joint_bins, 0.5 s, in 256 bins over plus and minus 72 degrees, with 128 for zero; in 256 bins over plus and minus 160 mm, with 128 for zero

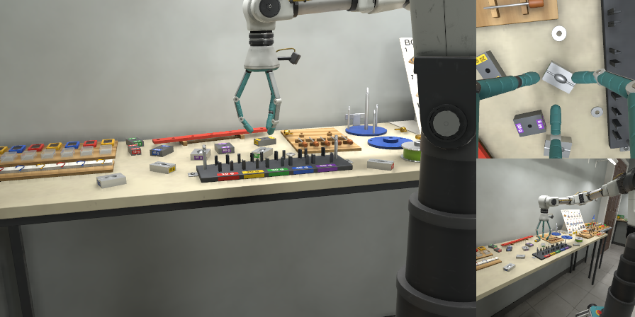R joints 63 56 -75 105 72 -86 -52, 554 -310 70, 0 0 -100, -16 99 0, 48, tips 0 -30 200, 26 15 199, -26 15 199. Torso joints 418. Base. Camera -183 697 342, 61 -75 -27, -78 -63 -3

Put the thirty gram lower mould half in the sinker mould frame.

122 126 126 123 123 136 126 70 128 128 128 128 128 128 128 128 128 128 128 128 128
